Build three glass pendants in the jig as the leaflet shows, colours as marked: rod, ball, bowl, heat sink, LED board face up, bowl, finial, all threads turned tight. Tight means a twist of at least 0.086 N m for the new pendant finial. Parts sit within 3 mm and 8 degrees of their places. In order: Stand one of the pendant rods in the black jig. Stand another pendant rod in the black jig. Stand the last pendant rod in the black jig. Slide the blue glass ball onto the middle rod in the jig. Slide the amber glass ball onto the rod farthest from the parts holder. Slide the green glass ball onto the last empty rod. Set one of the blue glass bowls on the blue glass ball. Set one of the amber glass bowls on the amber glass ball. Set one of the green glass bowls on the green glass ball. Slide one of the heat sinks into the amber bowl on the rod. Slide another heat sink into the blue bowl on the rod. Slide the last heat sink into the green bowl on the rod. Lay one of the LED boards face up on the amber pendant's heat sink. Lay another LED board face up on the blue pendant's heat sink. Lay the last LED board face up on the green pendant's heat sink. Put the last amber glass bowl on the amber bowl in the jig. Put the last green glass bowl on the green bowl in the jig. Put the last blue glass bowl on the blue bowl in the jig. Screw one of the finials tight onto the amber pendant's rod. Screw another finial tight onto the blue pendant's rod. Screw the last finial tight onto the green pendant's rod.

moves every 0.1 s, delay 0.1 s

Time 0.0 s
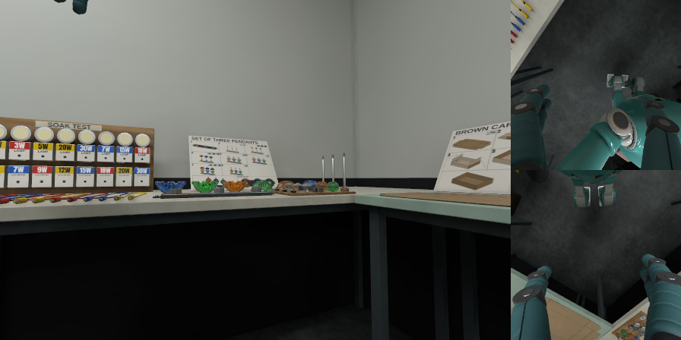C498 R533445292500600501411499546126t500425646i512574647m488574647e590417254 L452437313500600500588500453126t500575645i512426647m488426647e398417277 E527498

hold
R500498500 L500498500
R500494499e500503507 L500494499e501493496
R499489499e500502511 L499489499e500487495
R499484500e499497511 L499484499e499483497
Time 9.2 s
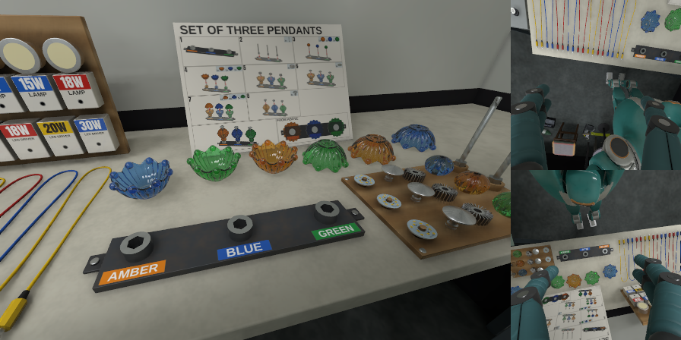C532 R491444292490596476401487490107t500437646i512561647m488561647e562423300 L404446250500600499595501531126t500575645i512426647m488426647e396409179 E482532

R543524505470520507500t500506500i500488500m500488500 L486554504500498500500
R543524505470520507500t500506500i500487500m500487500 L486554504500498500500
R543525504470521507500t500507500i500488500m500488500e567533481 L487554505500498500500
R541524504472520507500t500508500i500488500m500488500e562526473 L488550505501498500500
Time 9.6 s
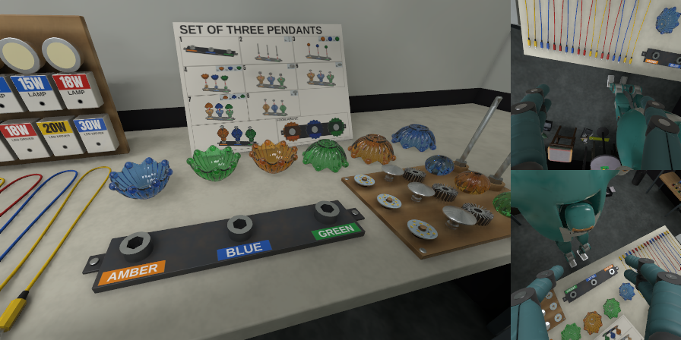C532 R509454294467576443406480528086t500445646i512547647m488547647e591440301 L398469252500600499594501534126t500575645i512426647m488426647e386418179 E482532

R534519503479516506500t500509500i500488500m500488500 L491534503
R525514502486511504500t500509500i500488500m500488500 L495517501
R520512501488509503500t500509500i500488500m500488500e523516484 L497509500
R520513502489508503500t500509500i500488500m500488500e521529487 L498509500
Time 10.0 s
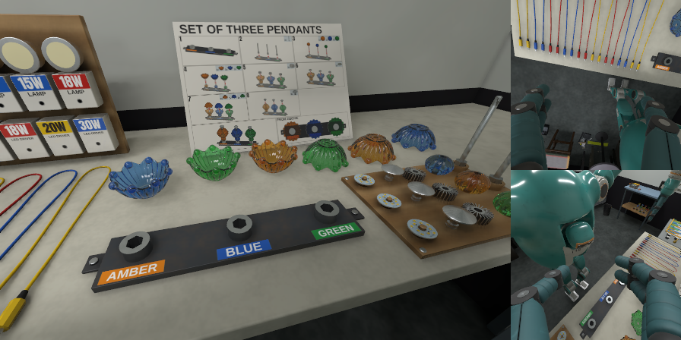C532 R523462295446551433418486555062t500454646i512533647m488533647e612449290 L394484254500600500593500536126t500575645i512426647m488426647e382423180 E482532

R521513502490508503500t500512500i500489500m500489500e521535486 L498508501
R523514502490509503500t500512500i500495500m500495500e522534482 L499506501499499500500
R525514501491510503500t500512500i500496500m500496500e522530478
R526514501492510504500t500512500e521528475 L500499500500500500500
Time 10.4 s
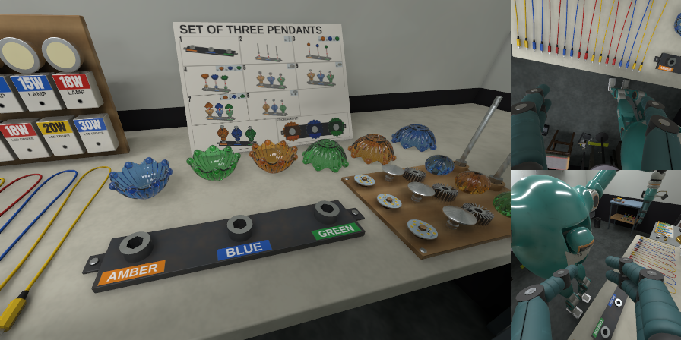C532 R531467295435538434427491567037t500467646i512521647m488521647e622461283 L393488254500600499593500537126t500575645i512426647m488426647e382424180 E482532

R525515501492510504500t500503499i500496499m500496499e519527474
R527516501493510503500t500510496i500490497m500490497e519523471
R530519502494511503500t500502500i500499500m500499500e519522468
R533518501496511503500t500508498i500496499m500496499e517526466
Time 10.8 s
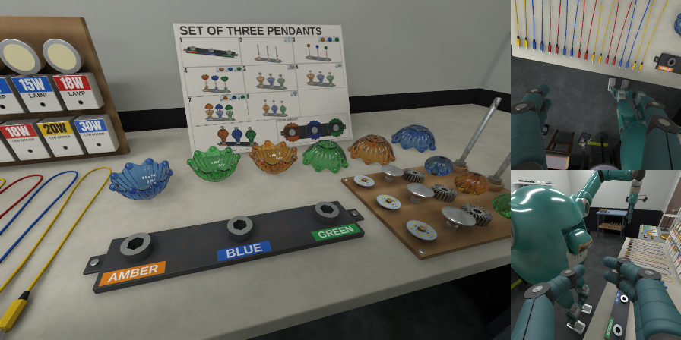C532 R542473296424527441438496579022t500477644i512517646m488517646e630473271 L393488254500600499593500537126t500575645i512426647m488426647e382423181 E482532

R535519501497512503500t500499502i500505502m500505502e514536464
R544525502498515504500t500500501i500504501m500504501e509552458 Le500500500
R553530502499518504500e505554452
R557530502500519504500
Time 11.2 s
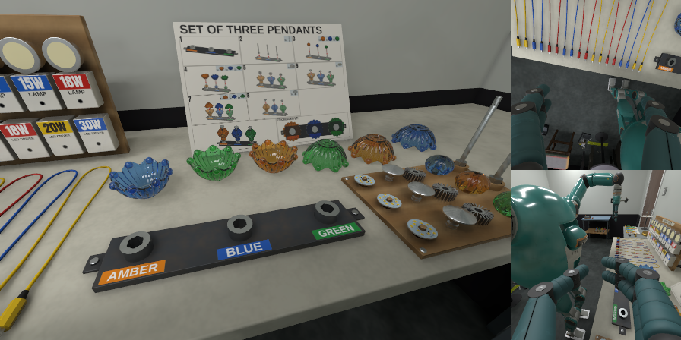C532 R558482297412520457455497589020t500480645i512517646m488517646e637488255 L393488254500600499593500537126t500575645i512426647m488426647e382424181 E482532

R556532502499519504500
R555532502500519504500
R554531502500519504500
R555531502499518504500e497511471
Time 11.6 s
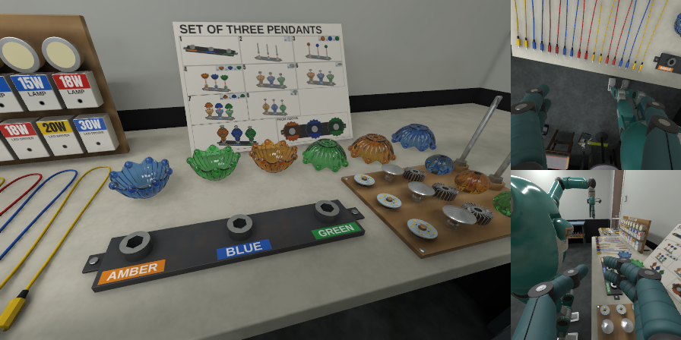C532 R582495299402513484484496599021t500480645i512519647m488519647e637502234 L393487254500600499593500537126t500575645i512426647m488426647e382424181 E482532

R555531502499518504500e497508477
R555532503499519504500e496509483
R554533503499520504500e496510489
R553531503500519504500e495509494
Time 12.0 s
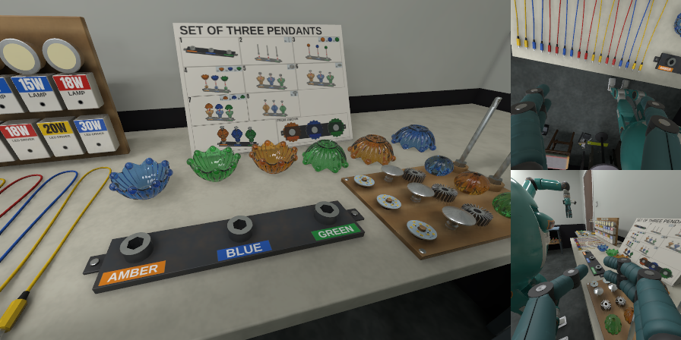C532 R606509300401507512512497599022t500480645i512519647m488519647e636507224 L393488254500600499593500537126t500575645i512426647m488426647e382423181 E482532

R547532504500518504500e495509500
R530532509499516503500
R509530514499512502500
R489523517500507501500
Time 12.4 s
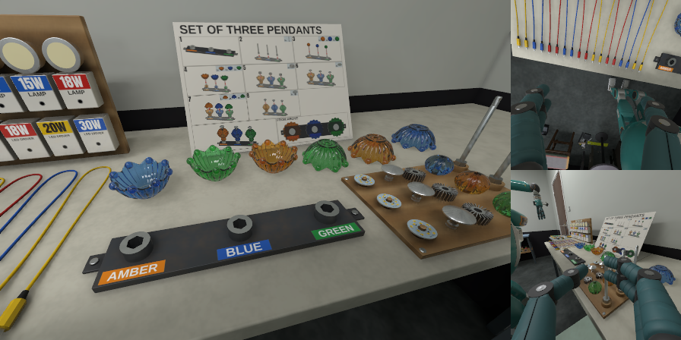C532 R626522303408501538538499592022t500480645i512519647m488519647e633511222 L393488254500600499593500537126t500575645i512426647m488426647e382423181 E482532

R477517517
R476512514500501500500
R480508509
R489504505
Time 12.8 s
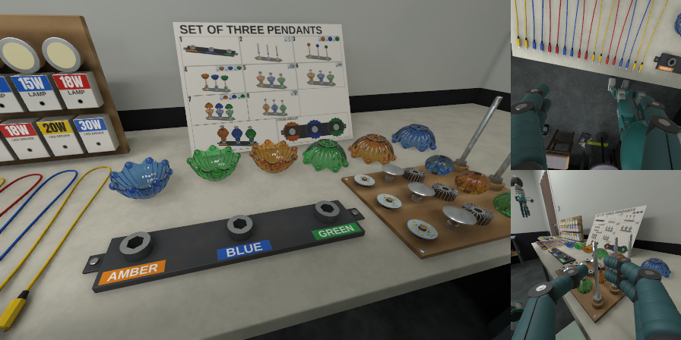C532 R619531310410500544544500590022t500480645i512519647m488519647e629518223 L393488254500600499593500537126t500575645i512426647m488426647e382423181 E482532

hold
hold
R499500500
R495501502
